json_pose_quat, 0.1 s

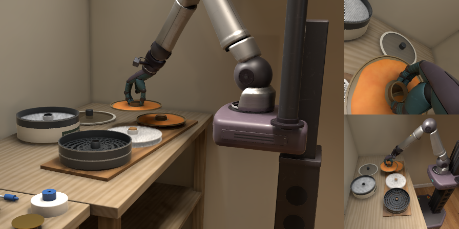R 535 -225 969, -1 0 -100, 93 -37 -1, 40, tips 15 18 124, 24 72 126, 6 73 126, -10 42 56, -22 41 51. Base. Camera -122 1390 1344, 29 -93 -24, -95 -31 2
{"arm": {"position": [0.535, -0.225, 0.969], "rotation": [0.001, -0.827, -0.562, 0.003], "gripper": 0.040, "thumb": [0.015, 0.018, 0.124], "index": [0.024, 0.072, 0.126], "middle": [0.006, 0.073, 0.126], "ring": [-0.010, 0.042, 0.056], "little": [-0.022, 0.041, 0.051]}, "base": [0.000, 0.000, 0.000]}

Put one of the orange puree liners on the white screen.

{"arm": {"position": [0.589, -0.177, 0.977], "rotation": [0.002, -0.807, -0.591, 0.003], "gripper": 0.025, "thumb": [0.016, 0.040, 0.120], "index": [0.022, 0.061, 0.123], "middle": [0.006, 0.061, 0.122], "little": [-0.021, 0.041, 0.051]}}
